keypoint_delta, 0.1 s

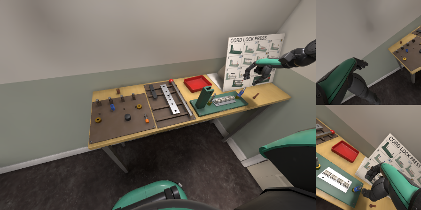R 479 335 459, 0 100 0, -29 0 96, 30, tips 15 24 125, 24 69 126, 6 69 125, -10 40 66, -21 39 60. L -421 110 83, 0 100 0, 31 0 -95, 96, tips 15 12 123, 21 -106 124, 4 -106 125, -13 -107 122, -28 -104 102. Base. Head -18 42. Camera 480, 4 77 64, 100 -5 0

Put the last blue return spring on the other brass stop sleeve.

R483446497503501496497500504t499499500i500500500m500500500r500500499l500500500 L500500500 B500500500
